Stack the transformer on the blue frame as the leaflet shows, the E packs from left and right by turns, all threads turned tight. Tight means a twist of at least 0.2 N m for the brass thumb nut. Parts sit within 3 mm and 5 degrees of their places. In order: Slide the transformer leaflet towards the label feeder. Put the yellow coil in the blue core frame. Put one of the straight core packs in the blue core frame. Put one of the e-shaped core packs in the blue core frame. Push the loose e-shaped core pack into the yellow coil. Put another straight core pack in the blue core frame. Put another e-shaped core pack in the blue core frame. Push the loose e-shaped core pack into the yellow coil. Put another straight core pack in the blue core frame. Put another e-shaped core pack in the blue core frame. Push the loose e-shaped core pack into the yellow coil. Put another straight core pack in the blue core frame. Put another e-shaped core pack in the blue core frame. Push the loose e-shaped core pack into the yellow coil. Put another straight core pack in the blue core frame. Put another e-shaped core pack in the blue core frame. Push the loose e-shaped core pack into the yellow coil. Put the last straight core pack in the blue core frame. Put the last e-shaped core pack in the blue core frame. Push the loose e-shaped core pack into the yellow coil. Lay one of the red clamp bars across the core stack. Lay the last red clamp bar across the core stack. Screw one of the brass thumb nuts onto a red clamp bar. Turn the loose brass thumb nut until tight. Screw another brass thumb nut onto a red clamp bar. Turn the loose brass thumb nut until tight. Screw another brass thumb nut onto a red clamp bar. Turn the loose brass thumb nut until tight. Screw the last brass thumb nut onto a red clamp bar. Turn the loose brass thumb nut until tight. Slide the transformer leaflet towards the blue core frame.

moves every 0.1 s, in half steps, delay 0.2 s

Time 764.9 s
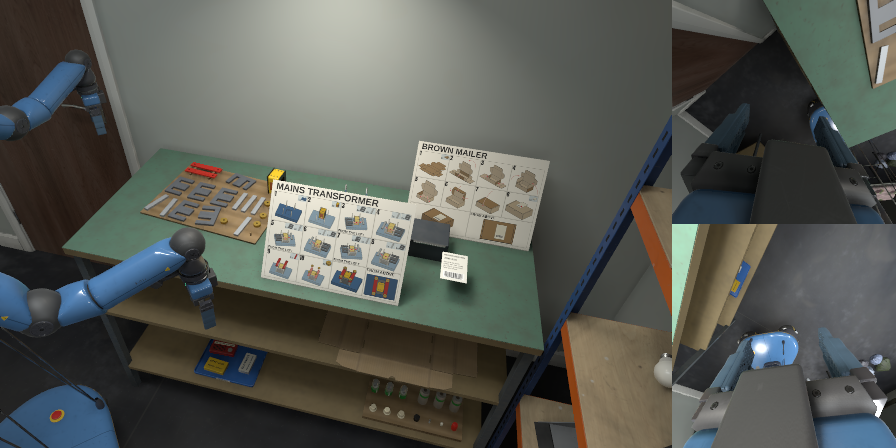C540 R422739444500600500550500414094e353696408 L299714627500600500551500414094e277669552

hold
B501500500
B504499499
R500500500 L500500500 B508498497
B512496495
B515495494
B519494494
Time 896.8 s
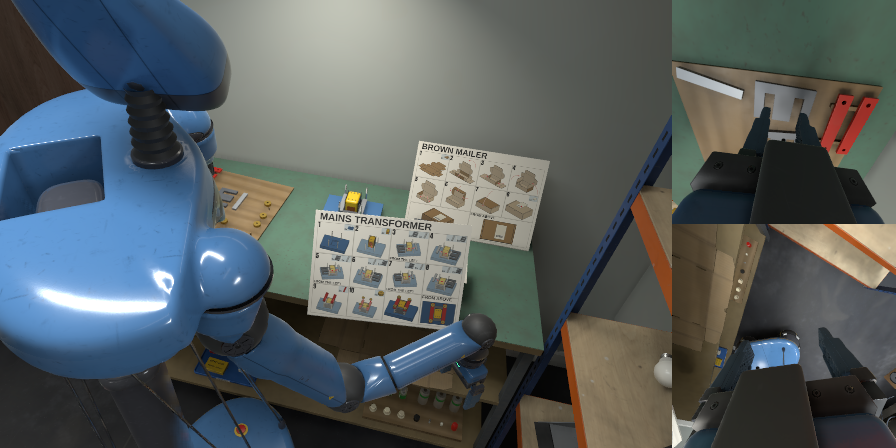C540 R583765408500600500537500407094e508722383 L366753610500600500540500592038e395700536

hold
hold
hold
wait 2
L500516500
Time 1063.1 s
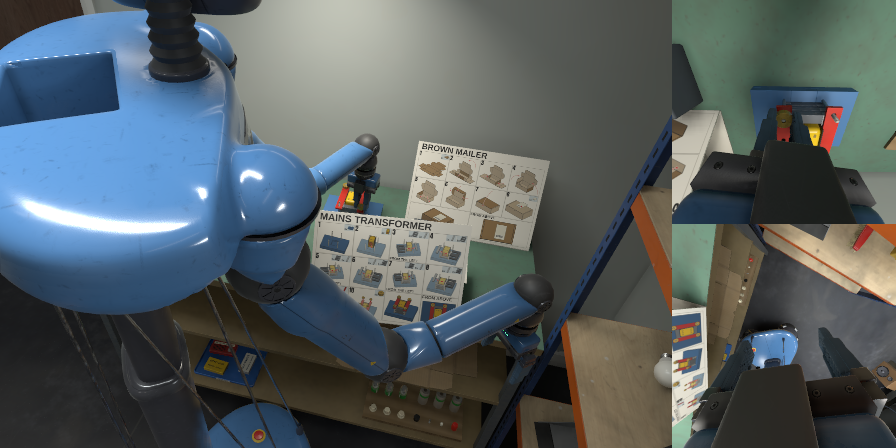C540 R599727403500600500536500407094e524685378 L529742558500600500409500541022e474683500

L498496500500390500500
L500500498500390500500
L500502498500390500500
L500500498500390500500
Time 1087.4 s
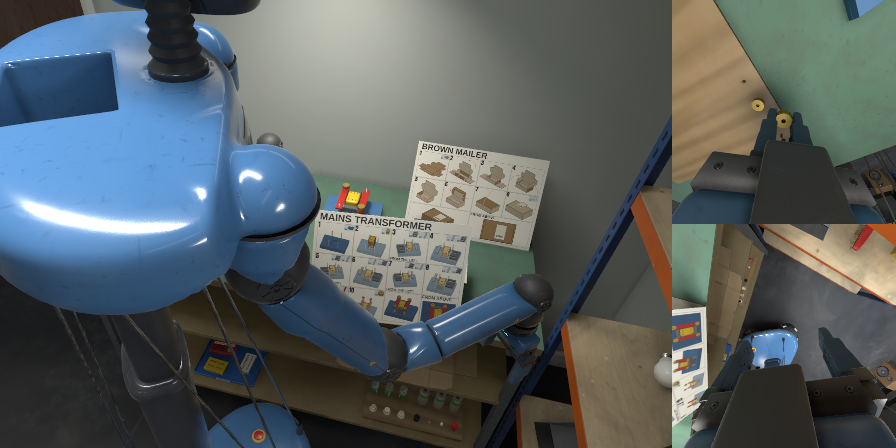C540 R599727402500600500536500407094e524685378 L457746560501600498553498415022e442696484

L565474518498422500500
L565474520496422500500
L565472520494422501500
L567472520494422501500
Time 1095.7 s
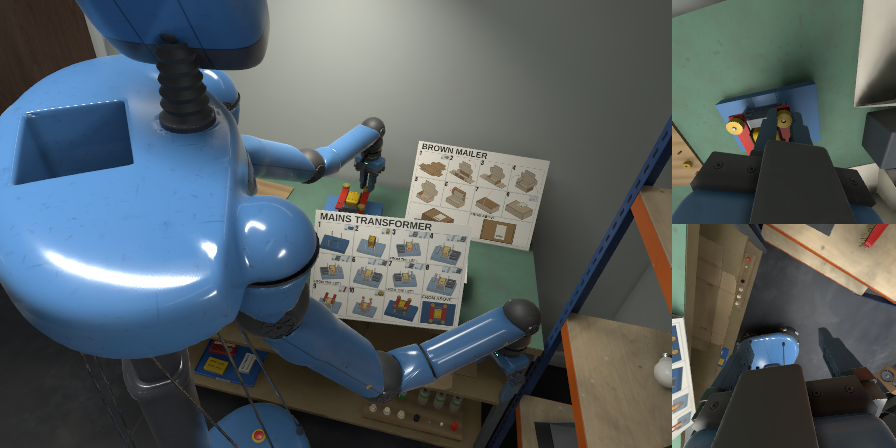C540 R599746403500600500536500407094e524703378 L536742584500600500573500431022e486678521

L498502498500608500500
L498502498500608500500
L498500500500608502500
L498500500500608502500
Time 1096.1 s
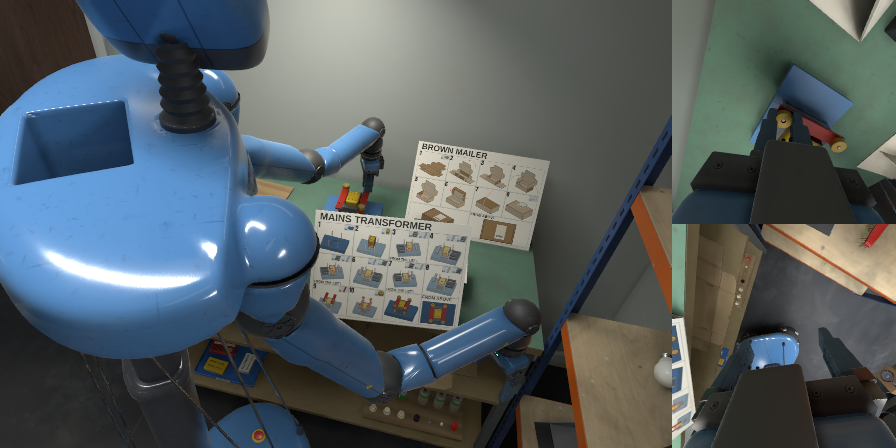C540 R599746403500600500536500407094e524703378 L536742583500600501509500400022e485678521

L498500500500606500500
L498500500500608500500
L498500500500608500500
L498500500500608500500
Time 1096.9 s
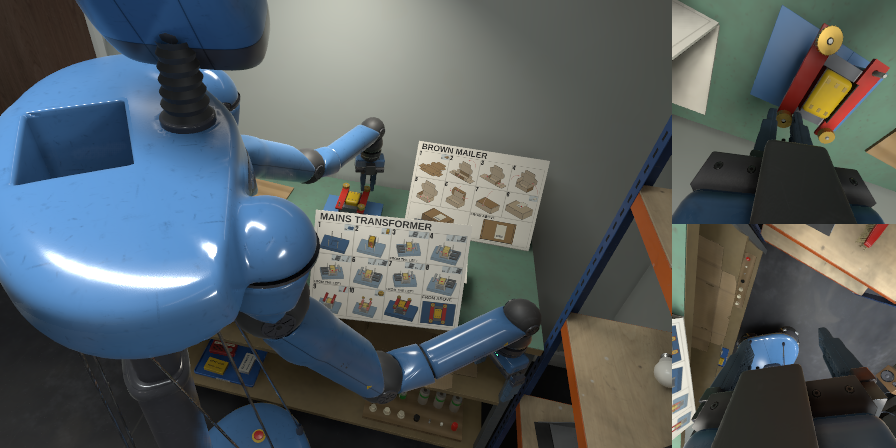C540 R599746403500600500536500407094e524703378 L536742583500600500400500508022e485678521

L500500500500434500500
L500500500500398500500
L500500500500392500500
L500498500500390500500
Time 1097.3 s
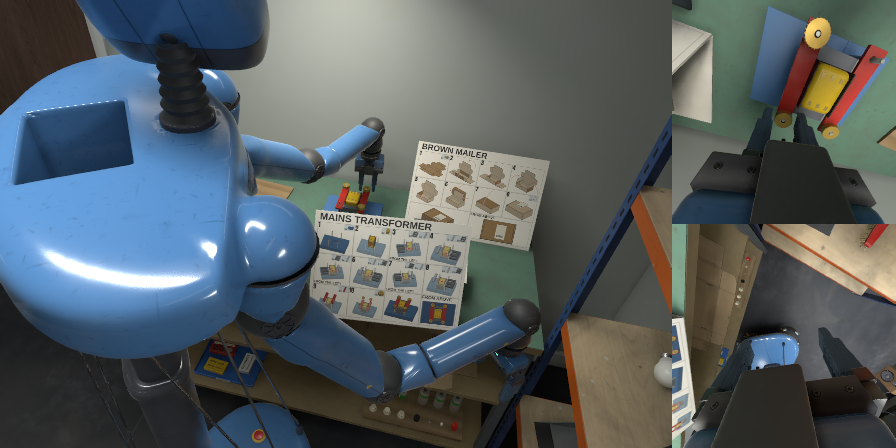C540 R599746403500600500536500407094e524703378 L536742583500600500400500501033e485678521

L500498500500390500500
L498500500500390500500
L498500500500390500500
L500498500500390500500
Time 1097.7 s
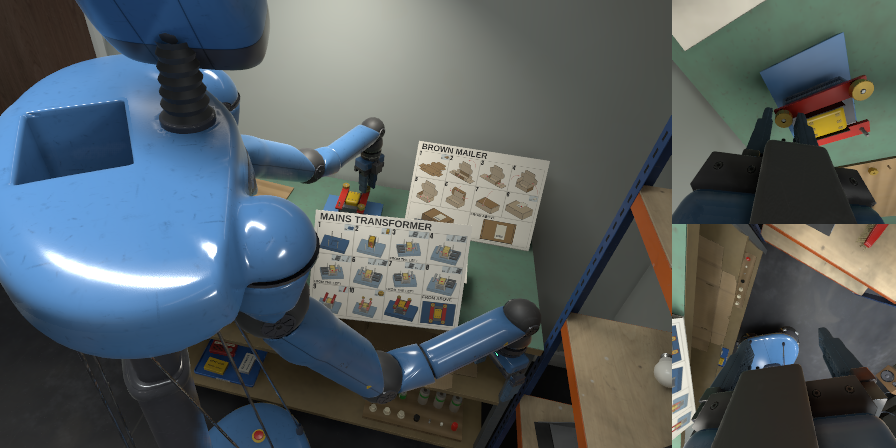C540 R599746403500600500536500407094e524703378 L536742583500600500425500434033e486678521

L500498498500390500500
L500500498500392500500
L500500500500392500500
L500498500500390500500
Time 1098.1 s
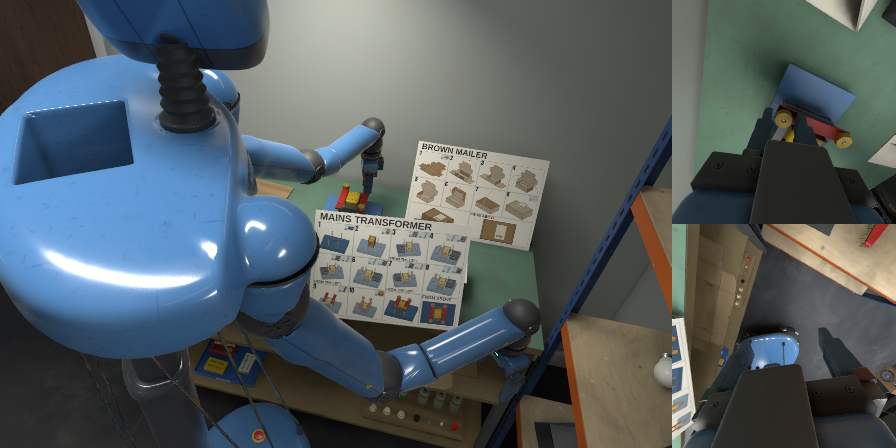C540 R599746403500600500536500407094e524703378 L536742583500600501499501400033e485678521

L500498500500390500500
L500500500498390500500
L500500500498390500500
L498500500500390500500
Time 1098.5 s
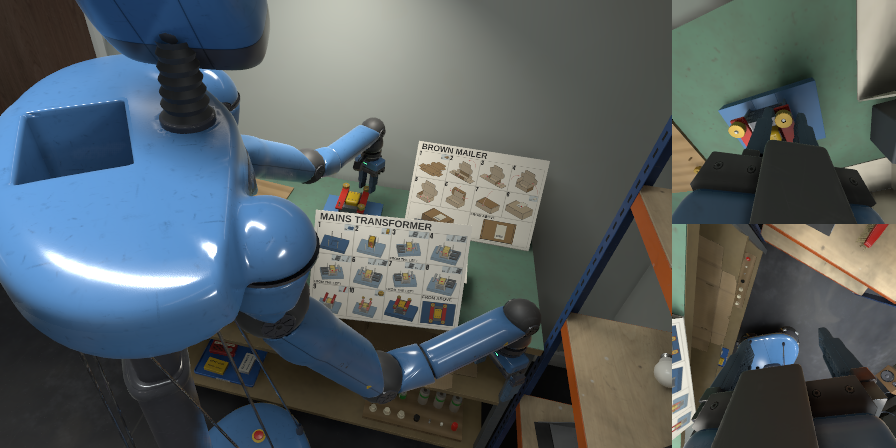C540 R599746403500600500536500407094e524703378 L536742583500600500580500440033e486678521

L498500498500392500500
L498498498500392500500
L500498500500390500500
L500500500500390500500
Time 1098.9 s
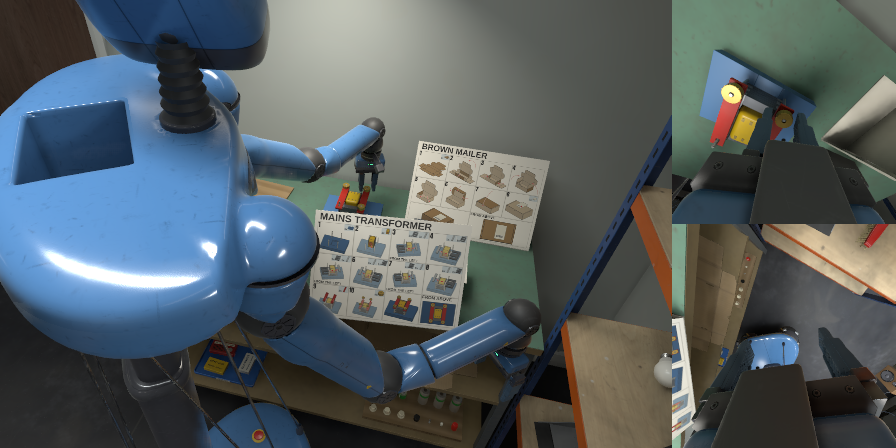C540 R599746403500600500536500407094e524703378 L536742583500600499598500519033e486677521

L500500500500390500500
L500500500500390500500
L500498500500390500500
L500498500500390500500
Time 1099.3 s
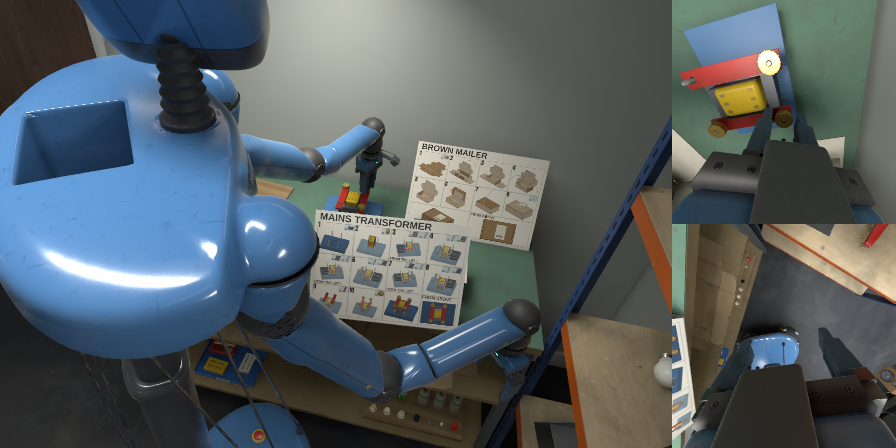C540 R599746403500600500536500407094e524703378 L536742583500600499552500585033e486677522

L500500500500390500467
L500500500500392500500
L500500498500400500500
L498498498500436500500
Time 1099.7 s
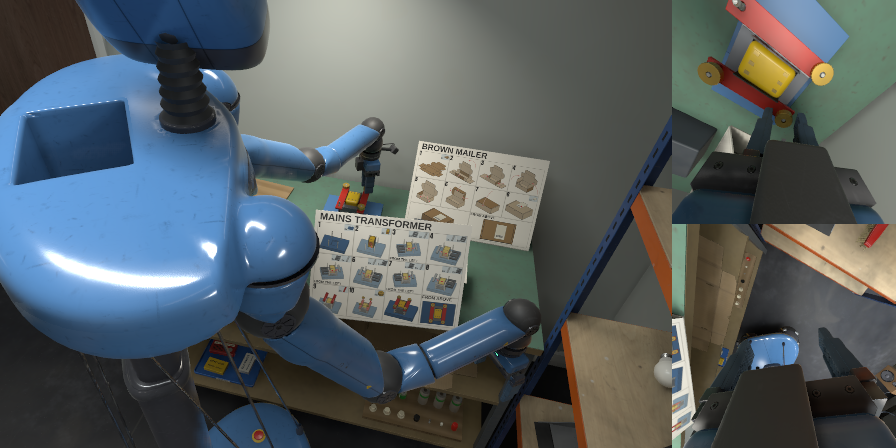C540 R599746403500600500536500407094e524703378 L536742583500600499481501598033e486677522

hold
hold
L500500498500500502500
hold
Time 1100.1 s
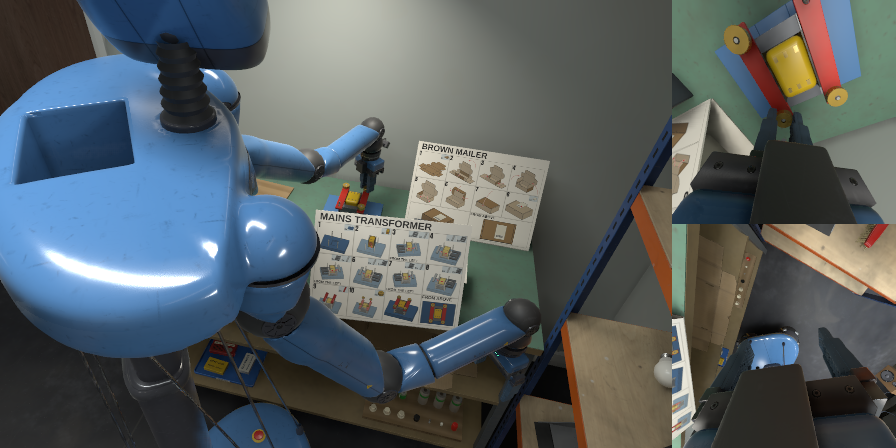C540 R599746403500600500536500407094e524703378 L536742583501600500437501578022e485678521

L500500498500500500500
hold
hold
L498500498500546500500
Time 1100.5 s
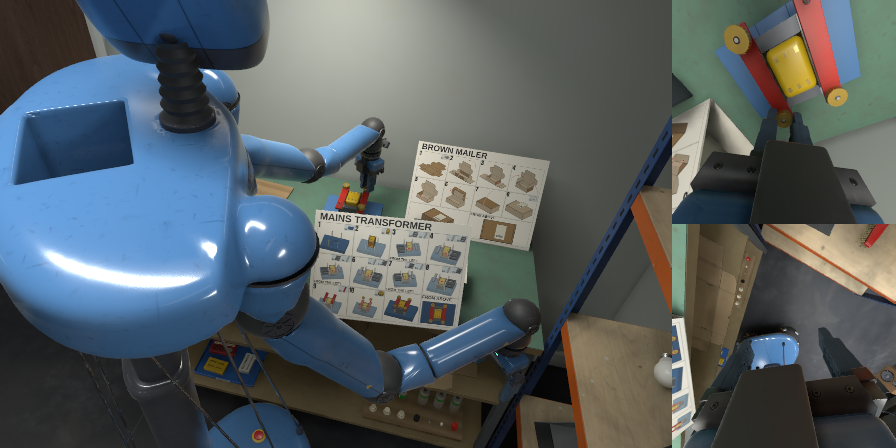C540 R599746403500600500536500407094e524703378 L536742583500600500437500578022e486678521

L498500498500594500500
L498500498500610500500
L498498498500610500500
L498498498500610500500
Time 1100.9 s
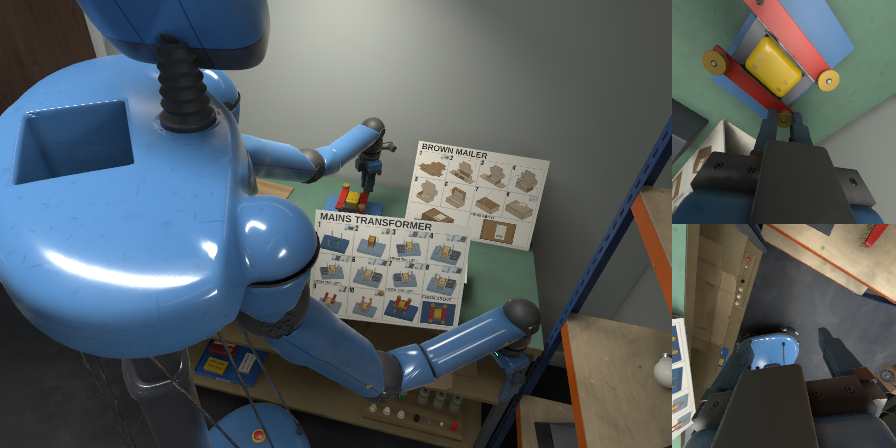C540 R599746403500600500536500407094e524703378 L536742583500600500477500597022e486678521

L500498498500612500500
L500498498500610500500
L498498500500610500500
L498498500500610500500
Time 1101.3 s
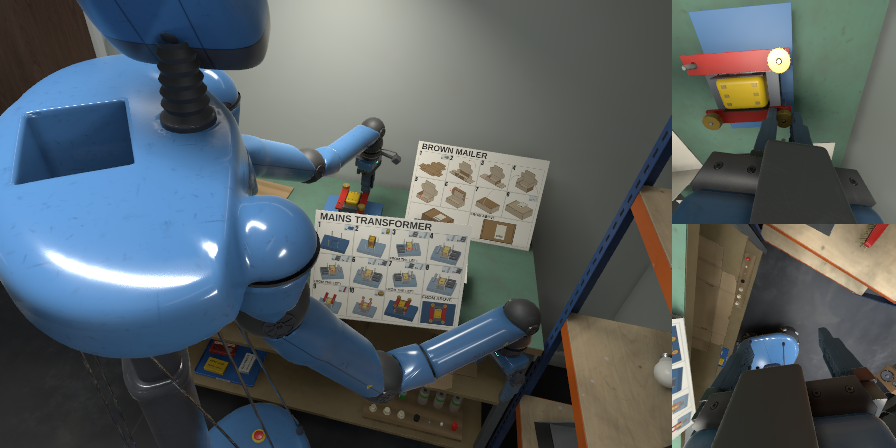C540 R599746403500600500536500407094e524703378 L536742583500600500557500582022e486678521

L498498500500610500500
L498498500500610500500
L500498500500610500500
L500498500500610500500
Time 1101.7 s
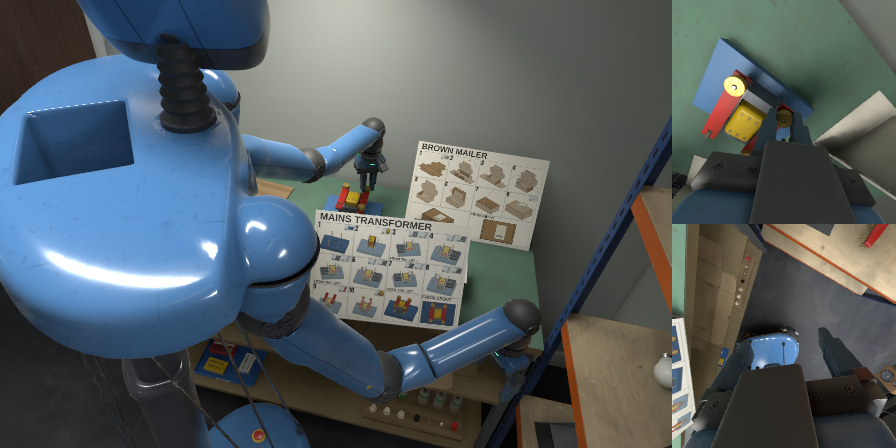C540 R599746403500600500536500407094e524703378 L536742583500600500597500523022e486678521

L500498500500610500500
L500498500500610500500
L500498500500610500500
L500498500500608500500
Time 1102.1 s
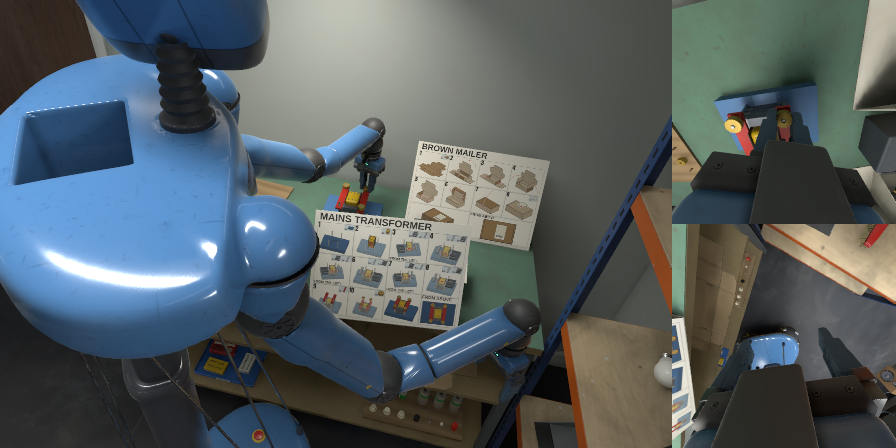C540 R599746403500600500536500407094e524703378 L536742583500600500582500443022e486678521

L500498500500608500500
L500498500500610500500
L500498500500610500500
L500498500500610500500
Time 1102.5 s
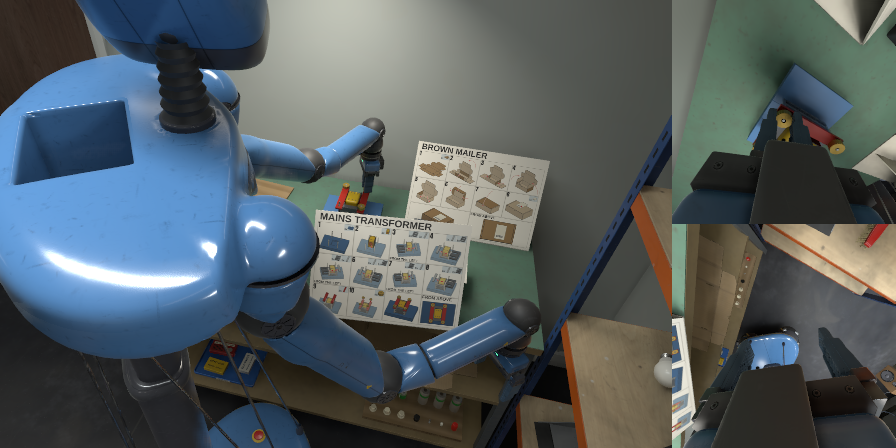C540 R599746403500600500536500407094e524703378 L536742583500600500503500400022e486678521

L500498500500610500500
L500498500500610500500
L500498500500610500500
L500498500500610500500
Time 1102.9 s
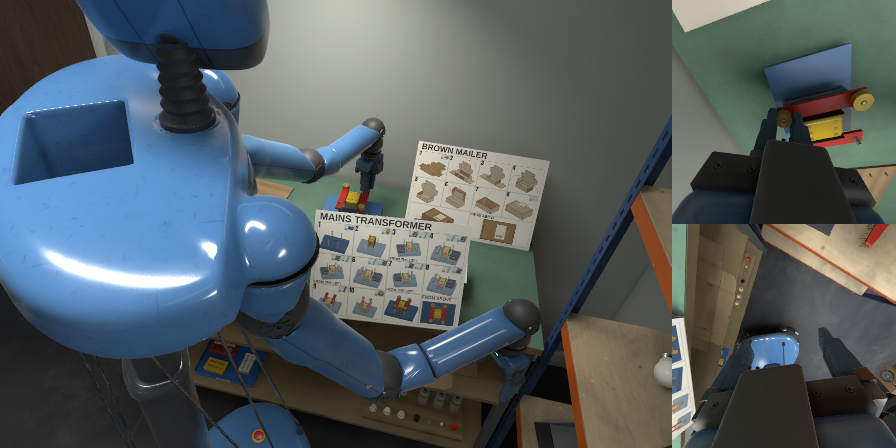C540 R599746403500600500536500407094e524703378 L536742583500600500436500423022e486678521

L500498498500610500511
L500498498500610500500
L500498498500594500500
L498498498500518500500
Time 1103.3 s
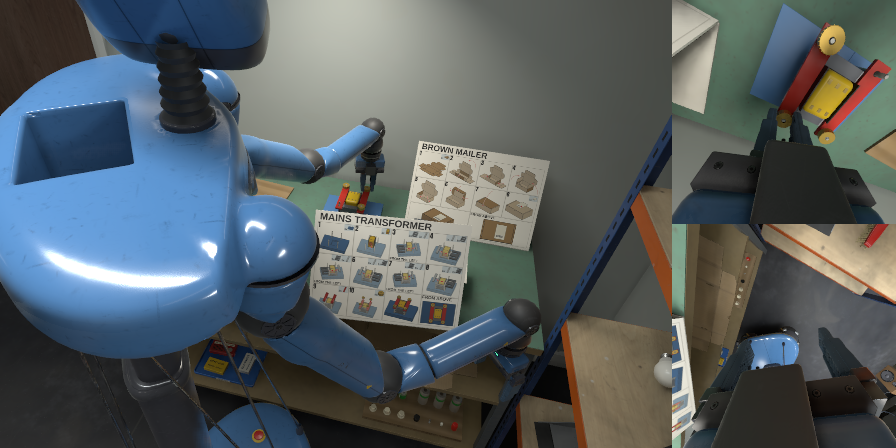C540 R599746403500600500536500407094e524703378 L536743584500600500400500507023e486678521

L498498500500436500500
L500500500500396500500
L500500500500390500500
L500500500500390500500
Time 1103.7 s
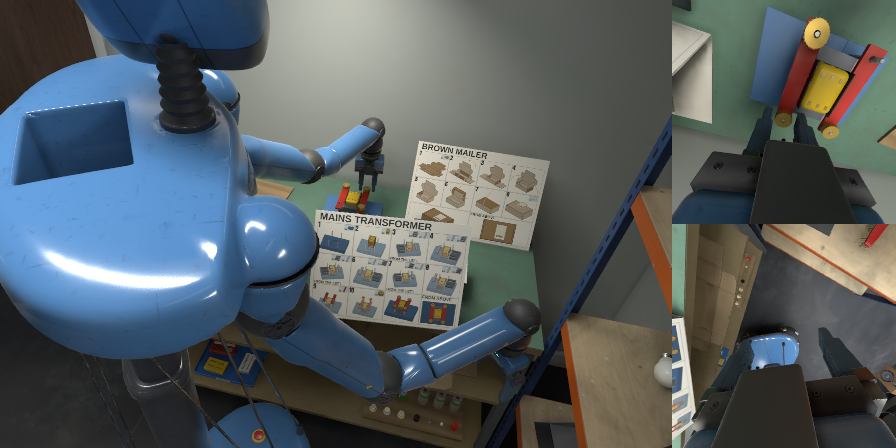C540 R599746403500600500536500407094e524703378 L536742583500600500401500512033e485678521

L498500500500390500500
L498498500500390500500
L500498498500390500500
L500498500500392500500
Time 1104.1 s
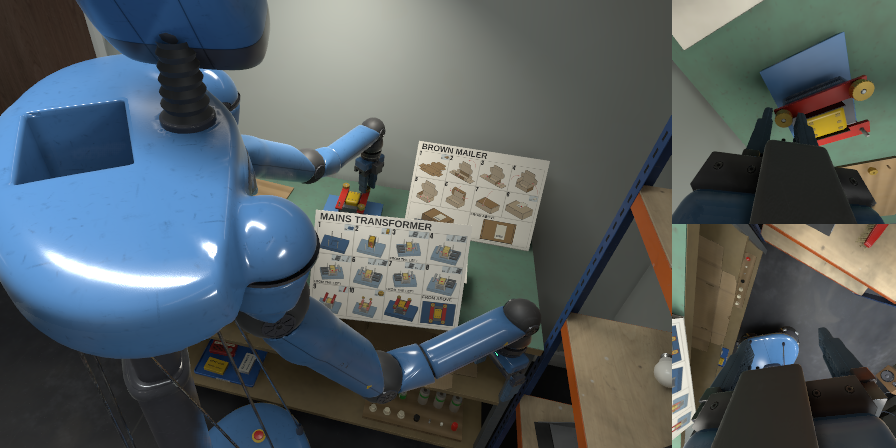C540 R599746403500600500536500407094e524703378 L536742583500600500432500426033e486678521

L500500500500392500500
L500500500500390500500
L500500498500390500500
L500498500500390500500
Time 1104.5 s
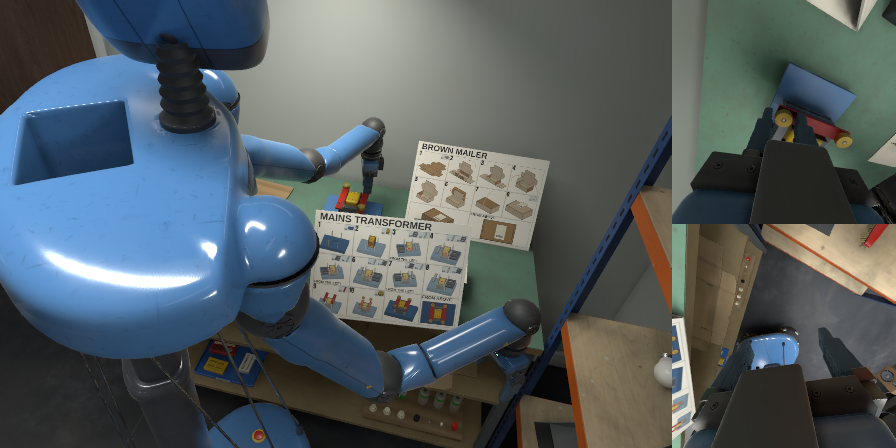C540 R599746403500600500536500407094e524703378 L536742583500600500509500400033e486678521

L498500500500390500500
L498500500500390500500
L500500498500392500500
L500498500500392500500
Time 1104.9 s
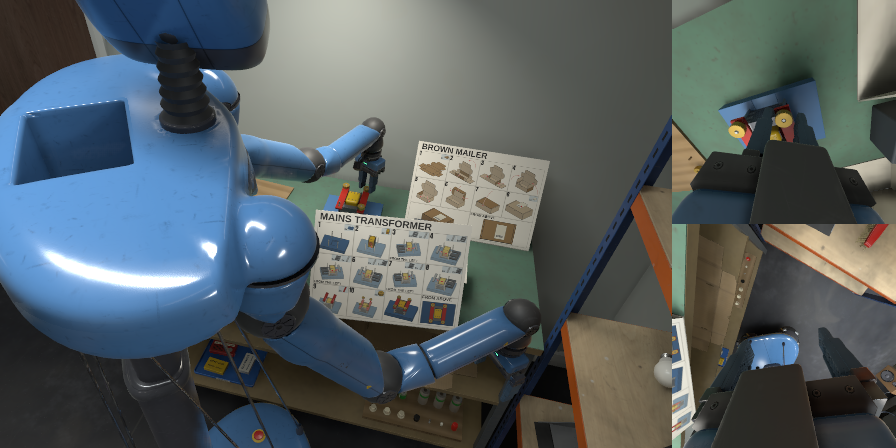C540 R599746403500600500536500407094e524703378 L536742584500600500573500432033e486677521

L500498500500390500500
L500498500500390500500
L500500498500390500500
L500500500500390500500
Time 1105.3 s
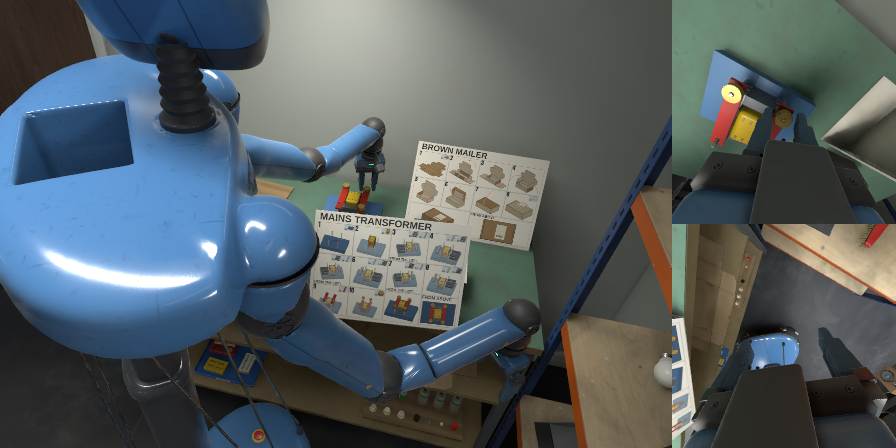C540 R599746403500600500536500407094e524703378 L536742583500600500598501519033e486677522

L500500500500392500500
L498498500500392500500
L498500498500390500500
L500500500500390500500
